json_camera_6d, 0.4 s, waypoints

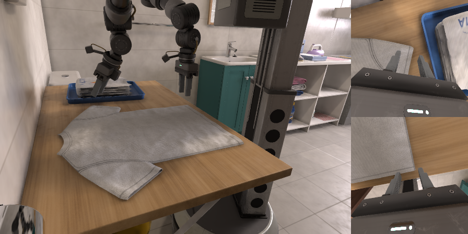R 38 -106 930, -5 93 37, -43 -36 83, 46. L -297 -99 862, -51 78 37, 11 -36 92, 46. Base. Camera 318, 5 -93 -37
{"right": {"position": [0.038, -0.106, 0.930], "rotation": [-0.902, 0.122, -0.415, -0.430, -0.355, 0.830], "gripper": 0.046}, "left": {"position": [-0.297, -0.099, 0.862], "rotation": [-0.854, -0.511, -0.096, 0.114, -0.365, 0.924], "gripper": 0.046}, "base": [0.000, 0.000, 0.000]}

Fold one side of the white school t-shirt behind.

{"right": {"position": [0.036, -0.109, 0.938], "rotation": [-0.915, 0.110, -0.388, -0.401, -0.358, 0.843], "gripper": 0.046}, "left": {"position": [-0.301, -0.106, 0.878], "rotation": [-0.848, -0.525, -0.073, 0.147, -0.364, 0.920], "gripper": 0.046}, "base": [0.000, 0.000, 0.043]}
